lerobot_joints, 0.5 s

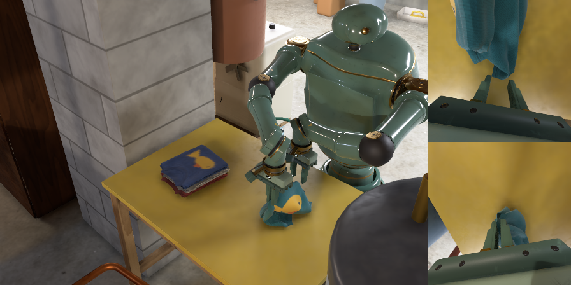R joints 104 -13 -98 45 -116 102 23, 582 80 135, 0 -1 -100, 5 -100 1, 7. L joints 102 15 -106 117 108 -90 129, 377 17 75, -1 0 -100, 0 -100 0, 36. Torso joints 217. Base. Camera 1382 776 1098, -52 -63 -58, -75 66 -3
{"right_j1.pos": 103.8, "right_j2.pos": -12.7, "right_j3.pos": -98.4, "right_j4.pos": 45.1, "right_j5.pos": -115.9, "right_j6.pos": 101.7, "right_j7.pos": 22.9, "right_grip.pos": 6, "left_j1.pos": 102.5, "left_j2.pos": 14.8, "left_j3.pos": -106.4, "left_j4.pos": 116.8, "left_j5.pos": 108.1, "left_j6.pos": -89.8, "left_j7.pos": 129.4, "left_grip.pos": 33, "t1.pos": 216.6, "forward.pos": 0.0, "left.pos": 0.0, "turn_left.pos": 0.0}

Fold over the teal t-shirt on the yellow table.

{"right_j1.pos": 103.6, "right_j2.pos": -12.8, "right_j3.pos": -98.4, "right_j4.pos": 44.9, "right_j5.pos": -115.9, "right_j6.pos": 101.7, "right_j7.pos": 22.7, "right_grip.pos": 4, "left_j1.pos": 96.8, "left_j2.pos": 13.7, "left_j3.pos": -108.3, "left_j4.pos": 114.1, "left_j5.pos": 101.8, "left_j6.pos": -88.7, "left_j7.pos": 129.1, "left_grip.pos": 33, "t1.pos": 217.7, "forward.pos": 0.0, "left.pos": 0.0, "turn_left.pos": 0.0}
